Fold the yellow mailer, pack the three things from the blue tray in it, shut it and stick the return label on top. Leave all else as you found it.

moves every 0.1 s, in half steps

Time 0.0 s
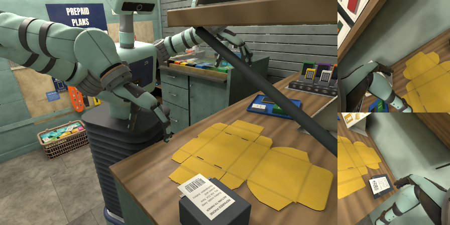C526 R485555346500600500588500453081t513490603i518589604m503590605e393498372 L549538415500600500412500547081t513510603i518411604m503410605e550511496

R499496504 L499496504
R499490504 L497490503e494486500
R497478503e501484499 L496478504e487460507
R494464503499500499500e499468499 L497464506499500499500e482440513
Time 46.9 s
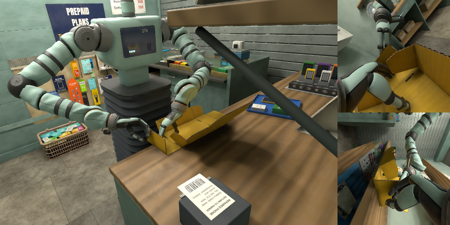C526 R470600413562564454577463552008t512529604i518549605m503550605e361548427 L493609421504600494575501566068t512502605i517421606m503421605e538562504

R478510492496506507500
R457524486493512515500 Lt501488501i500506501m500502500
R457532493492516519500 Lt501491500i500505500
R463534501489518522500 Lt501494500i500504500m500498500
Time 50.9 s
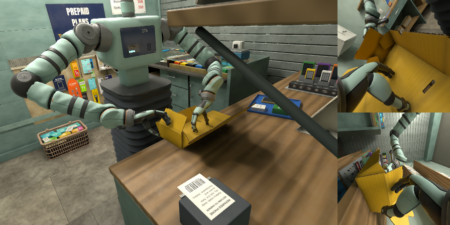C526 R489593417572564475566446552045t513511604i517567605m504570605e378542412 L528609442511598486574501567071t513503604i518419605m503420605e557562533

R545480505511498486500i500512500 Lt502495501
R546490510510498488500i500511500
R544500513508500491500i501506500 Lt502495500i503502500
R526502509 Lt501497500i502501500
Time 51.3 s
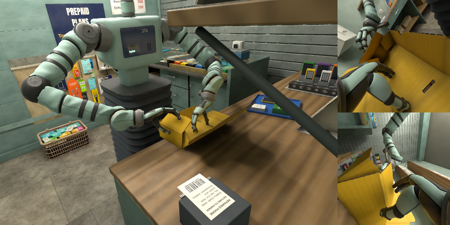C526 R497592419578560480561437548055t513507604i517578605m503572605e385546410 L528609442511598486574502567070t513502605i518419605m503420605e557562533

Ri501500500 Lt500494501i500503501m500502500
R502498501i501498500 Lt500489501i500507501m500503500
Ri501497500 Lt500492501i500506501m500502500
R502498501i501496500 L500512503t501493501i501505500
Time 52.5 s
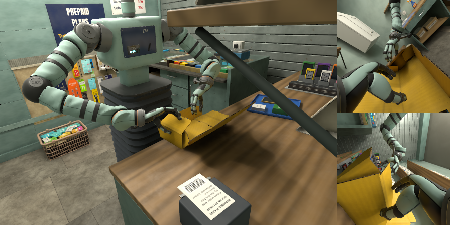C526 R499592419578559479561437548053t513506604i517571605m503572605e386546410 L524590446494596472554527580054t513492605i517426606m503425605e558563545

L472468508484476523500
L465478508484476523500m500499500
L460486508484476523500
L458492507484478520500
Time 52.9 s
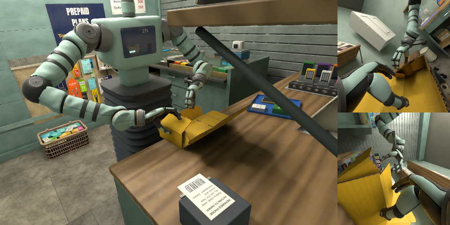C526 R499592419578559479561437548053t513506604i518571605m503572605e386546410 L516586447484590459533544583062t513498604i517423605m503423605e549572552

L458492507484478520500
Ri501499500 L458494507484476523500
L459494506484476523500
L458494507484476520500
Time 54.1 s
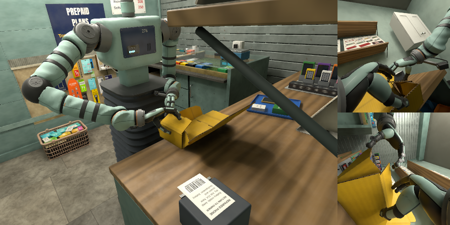C526 R498592419578559479561437548053t513506604i518572605m503572605e386546410 L492591444478565428477569569062t513498604i517423605m503423605e493588564

L514508489
R500496500 L515510491
R492488494 L510504498
R483480489502500501500t500503500i500497500m500497501 L503500503
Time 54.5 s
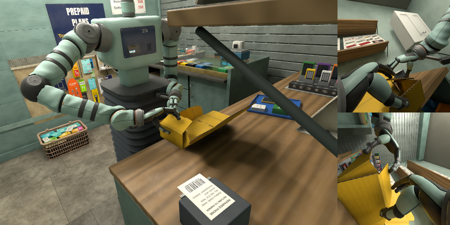C526 R497591418577560479561437548052t513506604i518571605m503572605e386545409 L494593442478565428477569569063t513498604i517423605m504422605e496588562

R476484485515500504500t500505500i499497500m500499500
R471494482528502510500t501514499i499492499m500496500
R471498479533502514500t500503500i499498500m500499500
R471498479534502515500t500499500i500501500m500499500 Lm499502500
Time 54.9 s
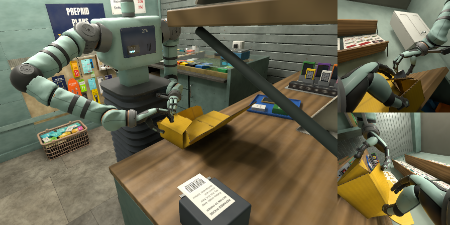C526 R491590414573567490566434536039t513515604i517565605m504569605e384535406 L494593442478565428477569569063t513498604i517423605m504422605e497588562

R472498480534502515500
R474498481534502515500
R481500482533502514500
R489502486533502514500t500499500 Lm500503500
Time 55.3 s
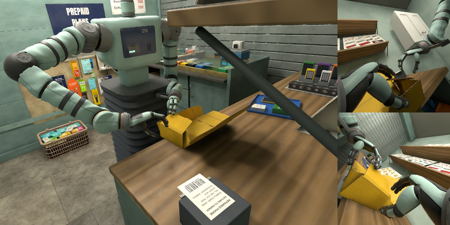C526 R485591410565575508574434517045t513511604i518568605m504569605e385526403 L494593442478565428477569569063t513498604i517423605m503422605e496588562

R497504487534502515500
R504506488534502515500
R507506488533502514500 Lm500503501
R509506489533502514500
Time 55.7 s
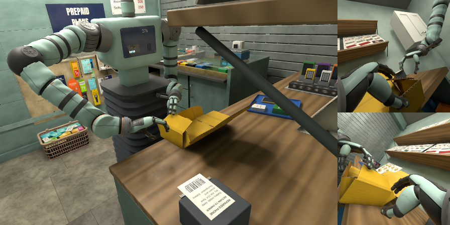C526 R485593407556577530581442497046t513510604i518568605m504569605e392522400 L494593442478565428477569569063t513498604i517423605m504423605e496588562

R510506490534502515500
R512506492534502515500
R510508490533504514500
R510508490533504514500 Lm499503500
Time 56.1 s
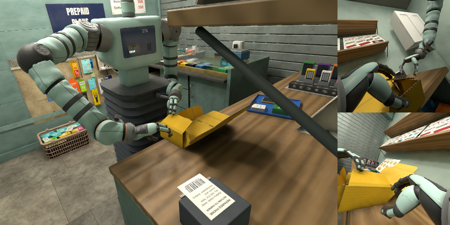C526 R487595404549572549587454481046t513510604i518568605m504569605e401520398 L494593442478565428477569569062t513498604i517423605m504423606e496588562

R510508490533502514500
R510510490533502514500
R510508490533502514500
R512508492531502515500e548506501
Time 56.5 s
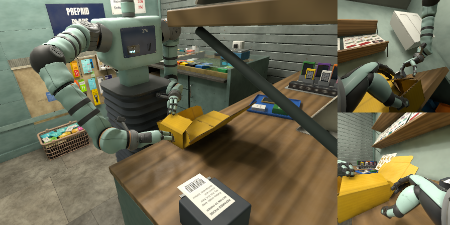C526 R489598402542561567591470470046t513510604i518568605m504569605e410521398 L494593442478565428477569569062t513498604i517423605m503423606e496588562

R513510490531502515500 Lm500503499
R513512490533504514500
R516514487533504514500
R523516485531502512500e537544515
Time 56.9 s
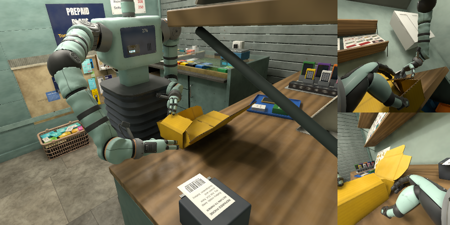C526 R493601399537547580592489463046t513510604i518568605m504569605e420526399 L494593442478565428477569569062t513498604i517423605m503424605e496588562

R542524477521502509500
R552528471511502506500
R537516484
R514504499
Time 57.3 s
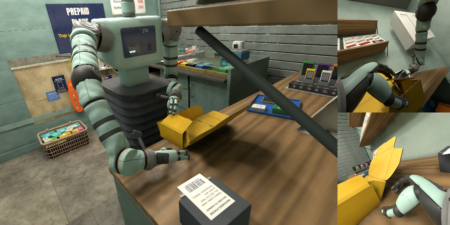C526 R501605395536541584593496462046t513510604i518568605m504569605e431538405 L495593442478565428477569569062t513498604i517423605m503424605e496588562

hold
L499498502
Lm500502500
Lm500502501
hold
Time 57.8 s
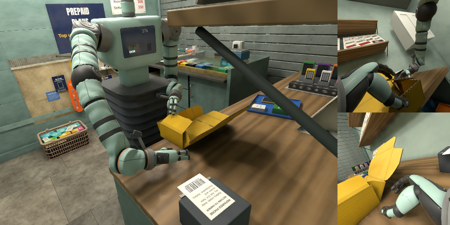C526 R501605395537542583592496462046t513510604i518568605m504569605e431539405 L494593442478565428477569569062t513498604i517423605m503424605e496588562

R499496504
Lm500501500
hold
hold
R516498515
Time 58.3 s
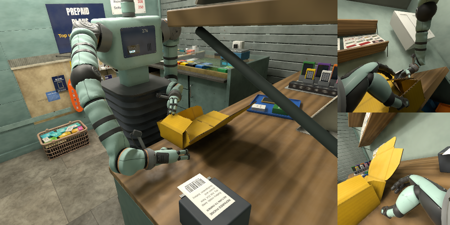C526 R501605395537542583592496462046t513510604i518568605m504569605e431538405 L494593442478565428477569569062t513498604i517423605m504424605e496588562

R532498531
R536496535
R533494532
R513488529
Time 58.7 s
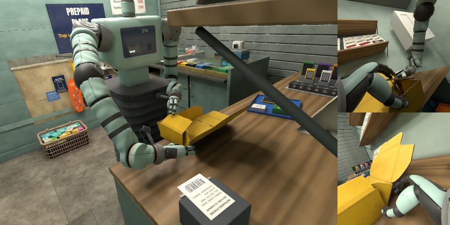C526 R508605401536542583592496462046t513510604i518568605m504569605e434537405 L494593442478565428477569569062t513498604i517423605m504424605e496588562

R491480526
R485478521 L500498500
R485484519 L503498497
R489490517 L507498495m500501500
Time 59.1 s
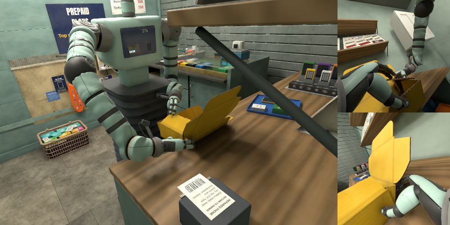C526 R506602405537542583592496461046t513510604i518569605m504569605e429531402 L495593441478565428477569569062t513499604i517423605m504424605e497588562

R490494515 L509498495
R491496514 L509498495
R493498515 L509498495t499498500
R490498515i500498500 L508498494m499500500
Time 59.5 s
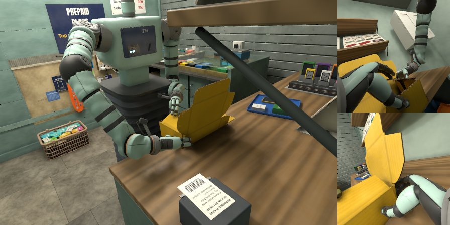C526 R504602408537542583592496461047t513510604i518570605m504569605e426530401 L496593440478565428477568569063t513499604i517423605m504424605e499588560

R490496515i500497500 L508498494t498498501
L505498497
R499498504i500496500
Ri500496500
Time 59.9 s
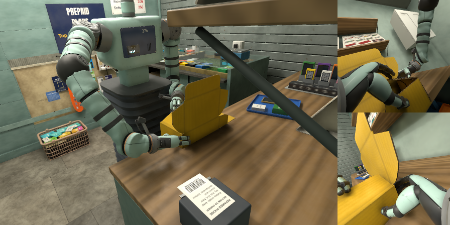C526 R503602410537542583592496461047t513510604i518570605m504569605e425529401 L498593439478566428477568569063t513499605i517423605m503424605e500588559

Ri500495500
R499498504 L500500503502500501500t499501500i500502500
R497498510500504500500 L505510507512498504500t500490500i500508500m500504500
R496498515500506500500i500495500 L508522509524496509500t500479499i500515500m500508499
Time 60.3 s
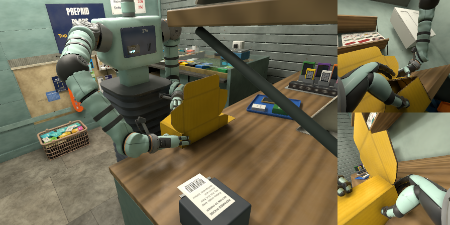C526 R503602411538542583592496460046t513510604i518569605m504569605e424529400 L498594439477568430475565572061t513498605i517426605m503424605e498588559

R497496510500504500500 L505524507530494511500t501468496i500521499m500512499
R499498507 L502522501531494512500t500477497i500515499e469500475
L499516494531494512500t499480495i500514497m500515499e484500466
L499512489532492511500t499484495i500510497m500511499e490500458
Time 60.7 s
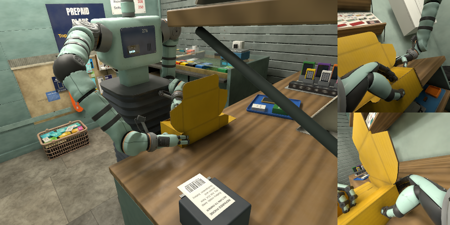C526 R502602411540542582591496458047t513510604i517571605m504569605e423529400 L498600440472580447467544583026t516479604i517444604m503436604e492588554

L497510487534492512500t498491498i500504499m500506500e494500454
Ri501492499 L495508488534494512500t497502501i500493502m500498501e498498449
Rt500504500i500496500 L491508485532494511500t497511502i500485503m500492502e503496448
Rt500508500i500495500m500498500 L489510491532492511500t497511501i500483503m500492501e505496453
